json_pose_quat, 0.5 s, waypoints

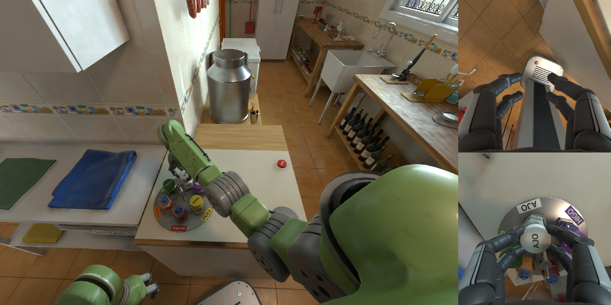R 615 -61 117, 0 0 -100, -71 -70 0, 32, tips 19 -22 146, 18 26 146, -18 26 146, -18 -23 146. L 243 189 98, 0 0 -100, 36 -93 0, 40, tips 18 28 147, 18 -28 146, -18 -28 146, -18 28 147. Base. Camera 104 -35 773, 61 -30 -74, -45 -89 0
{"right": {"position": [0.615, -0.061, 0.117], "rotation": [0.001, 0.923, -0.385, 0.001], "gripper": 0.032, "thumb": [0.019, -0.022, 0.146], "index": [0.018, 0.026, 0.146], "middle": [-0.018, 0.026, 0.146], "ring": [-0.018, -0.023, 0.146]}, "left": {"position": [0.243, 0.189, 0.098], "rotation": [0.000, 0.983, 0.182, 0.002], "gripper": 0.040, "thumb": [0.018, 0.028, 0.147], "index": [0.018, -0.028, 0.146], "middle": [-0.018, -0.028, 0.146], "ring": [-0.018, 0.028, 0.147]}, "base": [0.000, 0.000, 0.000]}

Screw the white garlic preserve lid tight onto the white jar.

{"right": {"position": [0.615, -0.060, 0.102], "rotation": [0.001, 0.921, -0.389, 0.000], "gripper": 0.017, "thumb": [0.018, 0.000, 0.136], "index": [0.019, -0.007, 0.132], "middle": [-0.017, -0.006, 0.133], "ring": [-0.017, 0.007, 0.133]}, "left": {"index": [0.018, -0.028, 0.147], "middle": [-0.018, -0.028, 0.147]}}
